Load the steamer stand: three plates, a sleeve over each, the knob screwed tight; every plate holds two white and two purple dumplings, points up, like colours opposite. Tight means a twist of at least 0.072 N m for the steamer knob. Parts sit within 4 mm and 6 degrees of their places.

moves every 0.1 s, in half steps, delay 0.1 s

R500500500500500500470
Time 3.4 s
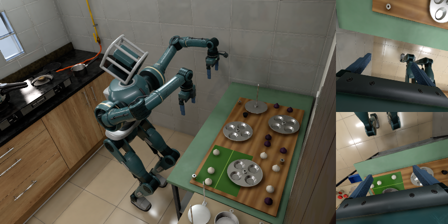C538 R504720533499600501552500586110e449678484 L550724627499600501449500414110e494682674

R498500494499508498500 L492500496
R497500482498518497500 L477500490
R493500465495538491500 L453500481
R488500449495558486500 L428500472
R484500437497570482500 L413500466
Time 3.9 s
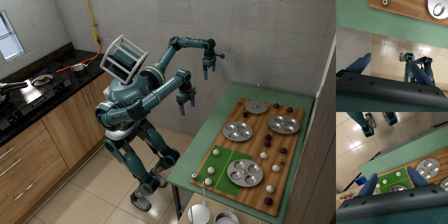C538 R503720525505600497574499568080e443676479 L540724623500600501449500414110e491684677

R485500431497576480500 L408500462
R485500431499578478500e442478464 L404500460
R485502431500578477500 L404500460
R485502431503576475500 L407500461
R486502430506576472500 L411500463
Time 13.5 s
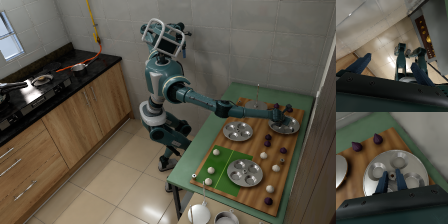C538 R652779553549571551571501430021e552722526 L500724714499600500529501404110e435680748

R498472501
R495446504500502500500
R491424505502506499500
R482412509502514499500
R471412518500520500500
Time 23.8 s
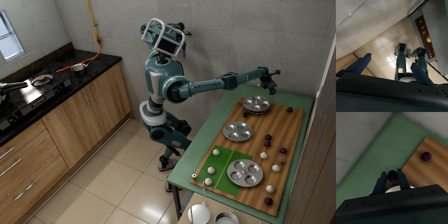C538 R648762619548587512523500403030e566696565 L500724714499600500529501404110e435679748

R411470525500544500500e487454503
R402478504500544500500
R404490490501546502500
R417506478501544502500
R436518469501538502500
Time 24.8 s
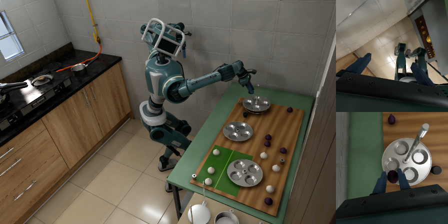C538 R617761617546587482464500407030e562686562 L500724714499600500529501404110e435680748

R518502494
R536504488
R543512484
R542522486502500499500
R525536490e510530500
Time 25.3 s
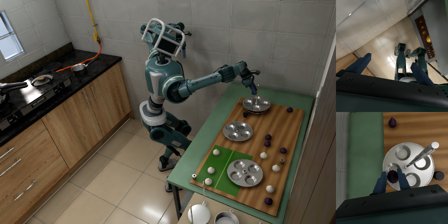C538 R623762614546587482464500407030e563689563 L500724714499600500529501404110e435680748

R508546497e512540496
R500542500
R500530500
R500516500
R500504500500500500512
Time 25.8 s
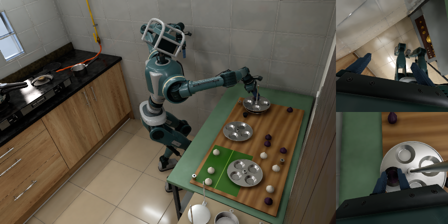C538 R626772613546587483464500407030e565697562 L500724714499600500529501404110e435680748

hold
hold
hold
R498484504
R498466507
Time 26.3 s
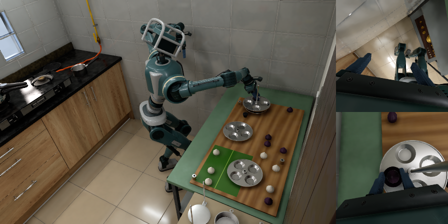C538 R626772613546587482464500407042e565696562 L500724714499600500529501404110e435680748

R507458515499500498500
R520460523499500496504
R543472530498498494500
R563486532495498491500
R575496518495492491500
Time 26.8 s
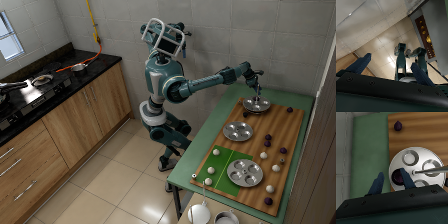C538 R633763619549585482465500406046e566696571 L500724714499600500529501404110e435680748

R579496495497486490500
R579494465499480488500
R579492442497474490500
R576492429498470491500
R570494424500470490500
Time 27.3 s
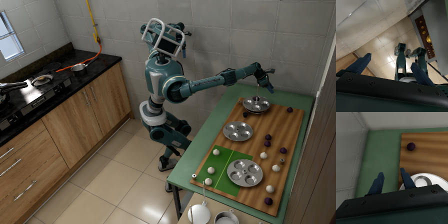C538 R652761614558580488479500402046e567701570 L500724714499600500529501404110e435680748

R565500420500472490500
R562510420499474488500
R554524426500476487500
R543536434500480487500
R527536456501488492500
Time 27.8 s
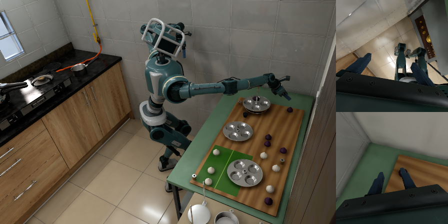C538 R671764591568573506507501400046e566711557 L500724714499600500529500404110e435680748

R514530479500494497500
R505518494499498498500
hold
hold
hold
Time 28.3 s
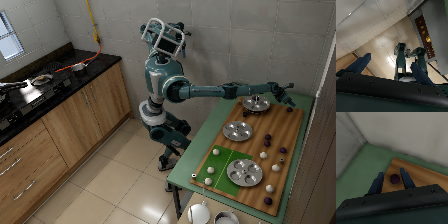C538 R674770586570571508511501401046e566715557 L500724714499600500529500404110e435680748

R500510500
R500524500
R500540500
R500548500500500500497
R500540500
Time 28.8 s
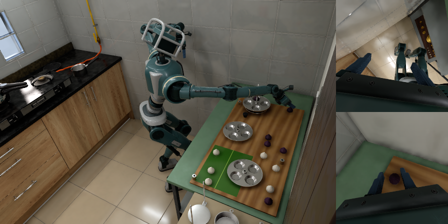C538 R674776586570571508511501401046e567719558 L500724714499600500529501404110e435680748

R499526498500500500497
R498512501
R500504500500500500497
hold
R500500500500500500497
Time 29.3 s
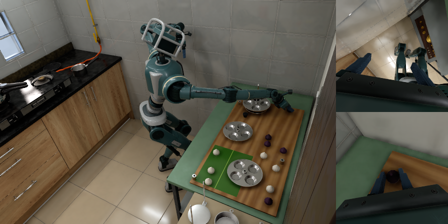C538 R674781586570571508511501401037e567722559 L500724714499600500529501404110e435680748

hold
hold
R500486500500500500497
R497468500
R486448498500498500500
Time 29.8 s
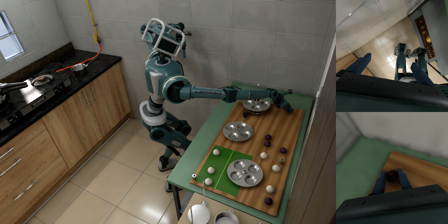C538 R674779586570571509511501401033e567719558 L500724714499600500529501404110e435680748

R470436498500496500497e489440450
R453444498500492500500
R435462497500488500500
R419476497501486502500
R406484496501484502500
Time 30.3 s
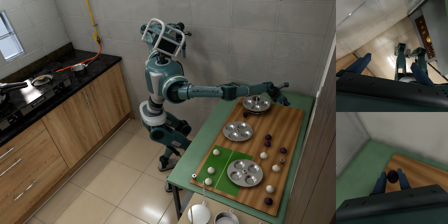C538 R661766585569571513518501402031e560706539 L500724714499600500529500404110e435680748

R399488497500482500497
R399488497500482500496
R401488496498482501508e446498433
R400488498500482503500e441498437
R400488498501484502508e438506439
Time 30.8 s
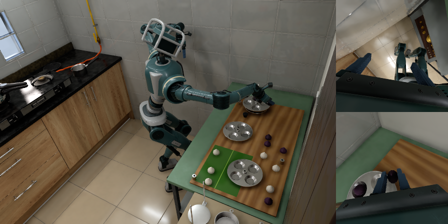C538 R634762584566571524534500406029e544704518 L500724714499600500529500404110e435680748

R402488497500484500500
R413490499500484500500
R432494500498486501500
R460502503498490501500
R484508505500494500500
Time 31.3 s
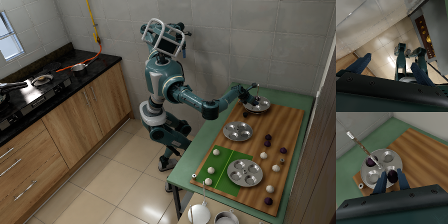C538 R611759584562571533547501412029e531709507 L500724714499600500529500404110e435680748

hold
hold
hold
R516502508
R532506518
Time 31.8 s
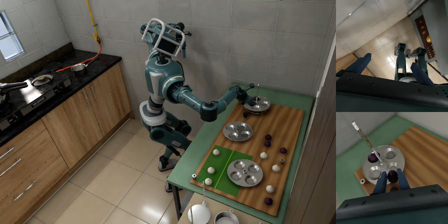C538 R610760585562571534548501412029e532708508 L500724714499600500529501404110e435680748

R538512524
R538520524
R525534513
R508546504
R500542500
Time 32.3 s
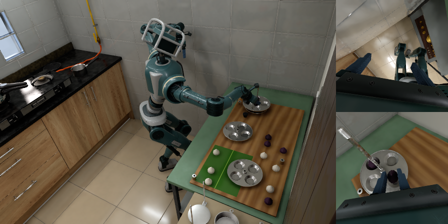C538 R619767590561571534548501412029e540708514 L500724714499600500529501404110e435680748

R500530500
R500516500
R499504498500500500513
hold
R500498500
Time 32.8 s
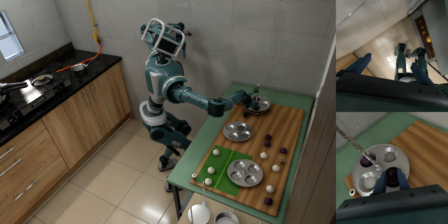C538 R619772590562571534548501412035e541709514 L500724714499600500529501404110e435680748

hold
hold
R500498500
hold
hold
hold
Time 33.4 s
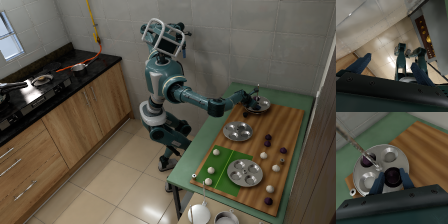C538 R619772590562571534548501412042e541709514 L500724714499600500529501404110e435680748

R496486495
R491470489
R486458473500502500500
R485454454500504500504
R482466431498506501500
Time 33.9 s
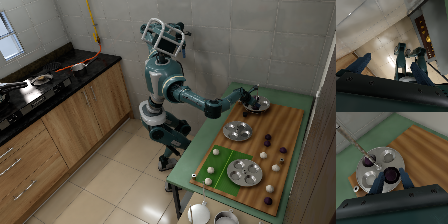C538 R616765585562571534547501412042e537709511 L500724714499600500529500404110e435680748

R485482411498506501500
R487494401500506500500
R489502397500508500500
R489506397500508500500
R489508397500508500500
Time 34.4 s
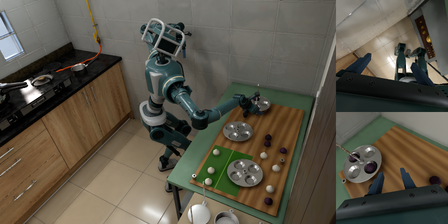C538 R612761557564571529541501409046e514717499 L500724714499600500529500404110e435680748

R489508397500508500500
R489506397500508500500e447526490
R489506397500508500500e452528494
R489506397500508500500e459522496
R489506397498510501500e466520498
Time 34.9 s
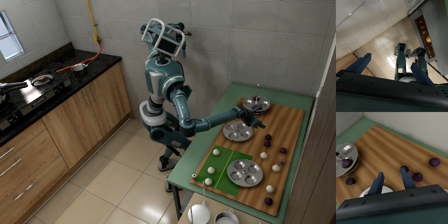C538 R609763531566571525534501406046e502723497 L500724714499600500529500404110e435680748

R489506397498510501500
R490506399500508500500
R489508400500508500500
R490512405500508500500e488514501
R490518415500506500500
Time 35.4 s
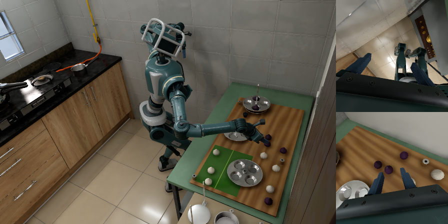C538 R606765500568571519526501403046e494728497 L500724714499600500529500404110e435680748

R493522442500504500500
R497524470497504500500
R500514490497502500500
R500504497
hold
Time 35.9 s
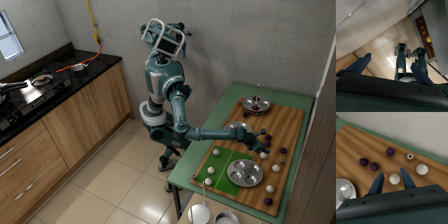C538 R605769492569571517524501403046e494728497 L500724714499600500529500404110e435680748

hold
R501512502
R501524502
R500538500
R500546500500500500497e504508502
R500540500
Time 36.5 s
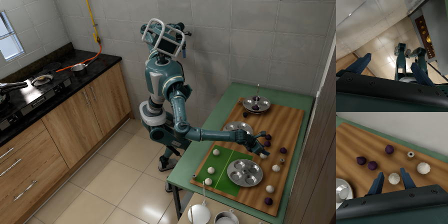C538 R605776492568571517524501403046e494729497 L500724714499600500529501404110e435680748

R500526500500500500496
R500512500
hold
hold
R500500500500500500497
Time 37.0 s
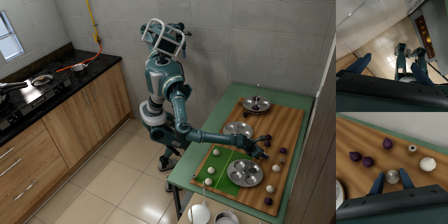C538 R605781492569571517524501403042e495729497 L500724714499600500529501404110e435680748

hold
R500500500500500500497
hold
R500500500500500500497
hold
hold
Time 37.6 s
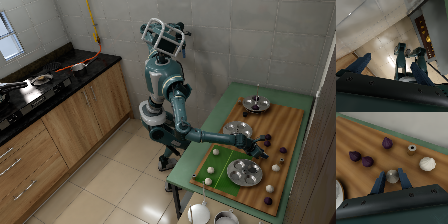C538 R605781492569571517524501403034e495729497 L500724714499600500529501404110e435680748

R500500500500500500497
R500496500
R500484503
R500468507500498500500
R505450519500494500497
R511440537500488500496
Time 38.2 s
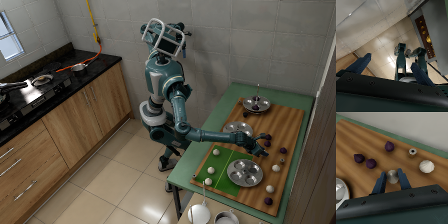C538 R606774494568571519526501403031e494728497 L500724714499600500529501404110e435680748

R519448564500480500508e516494501
R525464585500474500500e531492501
R526478596500470500508e537484502
R526486603501468502500e545476503
R526488603501468502500e550476507
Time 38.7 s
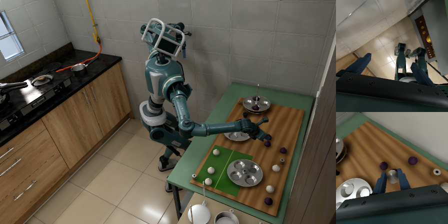C538 R612764517561571535549501413030e503724497 L500724714499600500529501404110e435680748

R526490603500468500500e555470509
R528488602502468499500
R526492603502468499500
R526490603500468500500
R527490600500468500500
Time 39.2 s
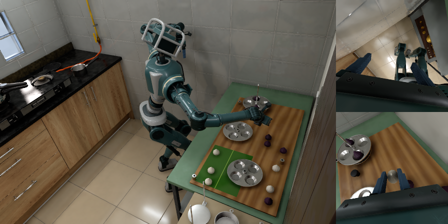C538 R620762546547571552573501432030e520714502 L500724714499600500529501404110e435680748

R527490600500468500500
R527490600500468500500
R525490602502468499500
R525490602502468499500
R524492597500470500500
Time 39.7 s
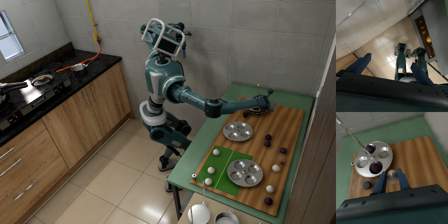C538 R627759574529570565591501458030e541707515 L500724714499600500529501404110e435680748

R524496590500474500500
R518502567500482500500
R512506541500490500500
R505506519
hold
